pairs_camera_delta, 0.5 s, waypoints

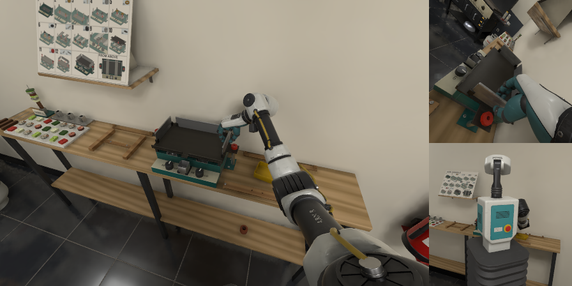R 54 -15 810, -11 68 72, -95 -29 13, 16, tips 15 31 124, 23 62 125, 7 62 125, -10 40 62, -22 39 56. Base. Head -28 40. Camera 662, 0 -76 -65

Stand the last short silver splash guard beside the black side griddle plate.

position x=+0 y=-17 z=-14 grip=+1 thumb thumb_x=+0 thumb_y=-1 thumb_z=+0 index index_x=+0 index_y=+0 index_z=+0 middle middle_x=-1 middle_y=+0 middle_z=+0 ring ring_x=+0 ring_y=+0 ring_z=+4 little little_x=+0 little_y=+0 little_z=+4 | base forward=+0 left=+0 turn_left=+0.0
